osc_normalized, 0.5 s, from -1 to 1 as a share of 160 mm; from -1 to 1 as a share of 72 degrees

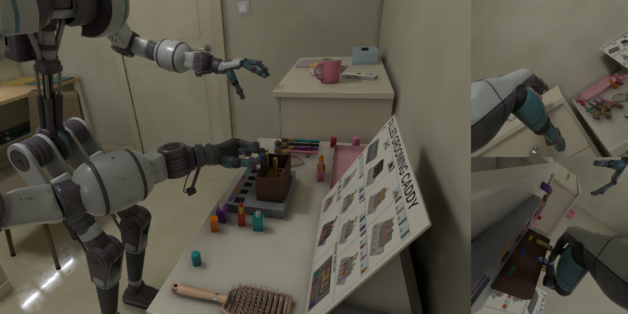R 658 -1 125, 100 -6 -4, 6 100 7, 3, tips 24 41 133, 27 72 135, 9 56 78. L 491 498 206, 67 -6 -74, -74 7 -67, 119, tips 22 14 152, 30 -130 154, 6 -130 154. Base. Camera 864 -794 528, -31 84 -44, 95 31 -7

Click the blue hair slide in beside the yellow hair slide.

[0.003, -0.016, 0.030, 0.002, -0.004, 0.004, 0.77, -0.001, -0.052, 0.004, -0.008, 0.063, -0.001, 0.000, -0.007, 0.036, 0.000, 0.000, 0.000, 0.000, 0.000, 0.000, -1.00, 0.000, 0.000, 0.000, 0.000, 0.000, 0.000, 0.000, 0.000, 0.000, 0.000, 0.000, 0.000]
